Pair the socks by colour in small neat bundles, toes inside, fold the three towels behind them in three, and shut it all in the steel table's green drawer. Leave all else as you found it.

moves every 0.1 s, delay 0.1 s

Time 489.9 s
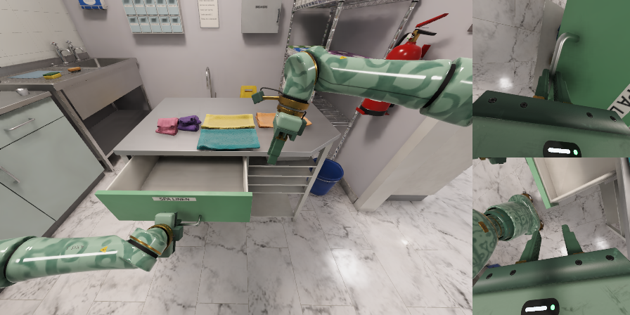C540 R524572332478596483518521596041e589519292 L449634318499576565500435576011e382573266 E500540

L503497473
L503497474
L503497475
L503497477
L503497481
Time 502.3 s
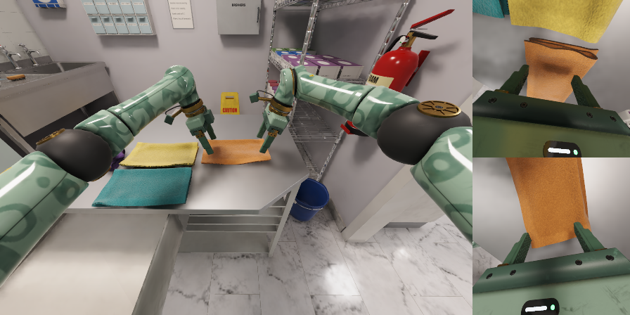C540 R522584367469595500501500600083e567532300 L478584367531595499500501600082e433543301 E500540

R500513505 L500512506
R500507503 L500507502
L500502500
R500499500500499500497
R500499499500499500496
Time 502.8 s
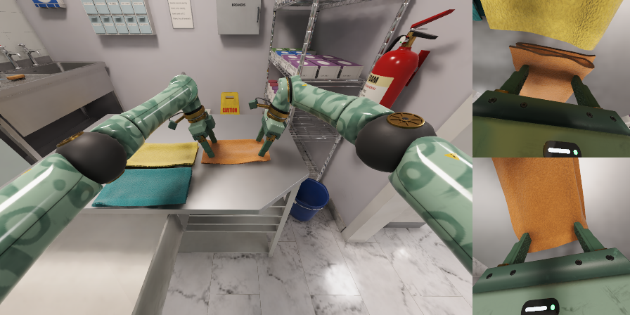C540 R522590370469595500501500600083e562536301 L478589370531595500500500600082e438544302 E500540

hold
R500499499500500500503
hold
hold
R500499500
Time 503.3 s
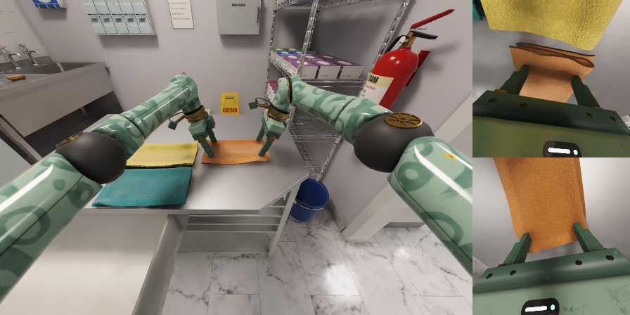C540 R522590370469595499500500600082e561536301 L478589370531595500500500600082e438544302 E500540

hold
R499501499 L501500500
R499503499 L501502500
R499503500 L501503499
R499503500 L501503499
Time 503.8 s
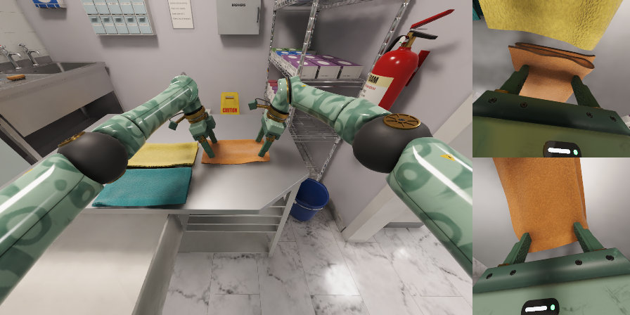C540 R522590370469595500500500600082e561537301 L479590370531595500500500600082e439544302 E500540

R498504499 L501502499
L502502499
L501502499
L501502499
R499501500
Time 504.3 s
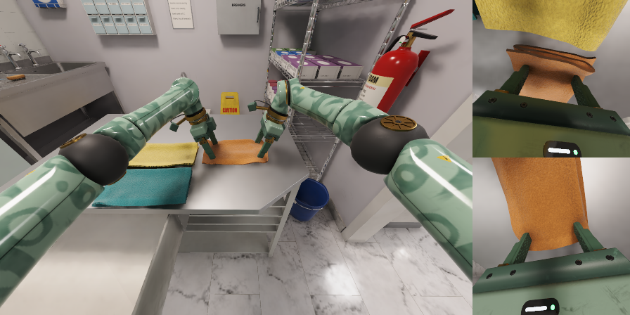C540 R521592370469595499500500600082e560537301 L479591370531595500500500600082e439545302 E500540

R499503500
R499504499 L500502500
R499503499
R499503500 L501502499
R499503500
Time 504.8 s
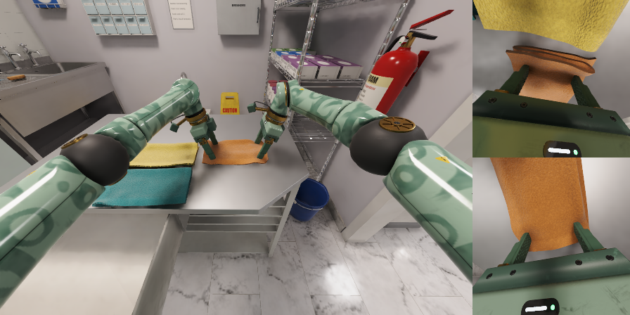C540 R521593370469595500500500600082e560538301 L479591370531595500500500600082e439545302 E500540

hold
hold
R499502499500500500493 L500502500500500500493
hold
L500503500
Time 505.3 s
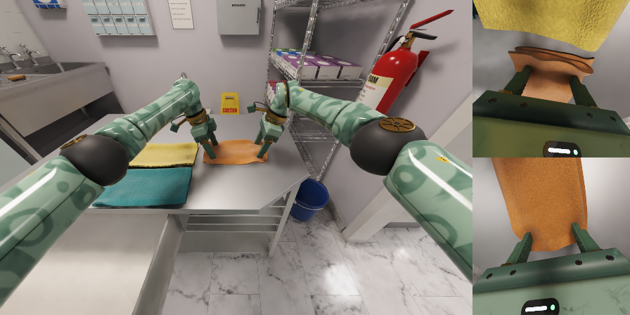C540 R520593370469595500500500600075e560538301 L479591370531595501500499600075e439546302 E500540

R500503499
R500503499499500500493 L500502500499500500493
R499503500
L501503500
hold
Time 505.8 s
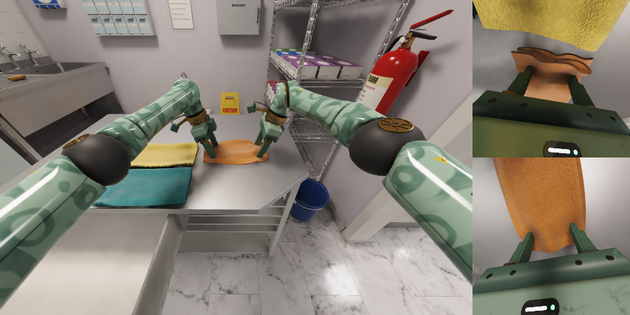C540 R520593370469595500500500600068e560538301 L479592370531595500500500600068e440545302 E500540

R500504499500500499493 L500503499500500500493
hold
R500503499
hold
R500503499499500500492 L500503500499500500493
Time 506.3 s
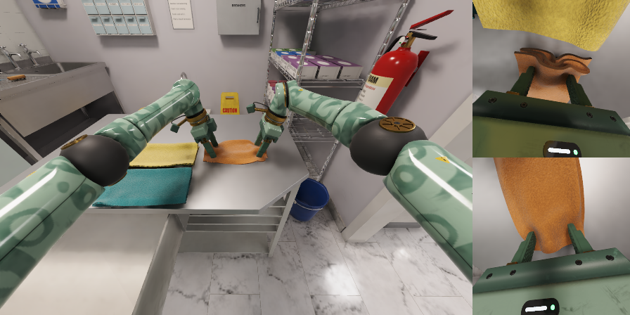C540 R520593370469595501500499600061e560538301 L480592370531595501500499600061e439546302 E500540

hold
R500504500
hold
R500504499500500500493 L500503500500500501492
hold
